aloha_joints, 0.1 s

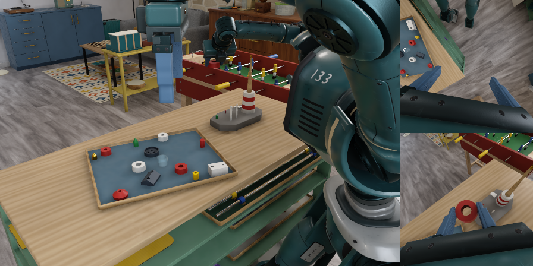R joints 90 101 -80 123 50 -100 -92, 331 -582 281, 19 -68 -71, -96 -28 1, 46. L joints 148 35 -115 96 -44 98 -126, 383 163 452, 0 0 -100, 0 100 0, 110. Torso joints 426. Base. Camera 308 679 622, 6 -89 -45, -100 -6 -1
[2.583, 0.611, -2.006, 1.670, -0.766, 1.718, -2.206, 1.00, 1.564, 1.766, -1.399, 2.155, 0.869, -1.753, -1.598, 0.41, 0.426, 0.000, 0.000, 0.000]

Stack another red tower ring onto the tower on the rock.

[2.581, 0.613, -2.007, 1.676, -0.768, 1.714, -2.204, 1.00, 1.624, 1.868, -1.400, 2.127, 0.870, -1.798, -1.640, 0.33, 0.429, 0.000, 0.000, 0.000]
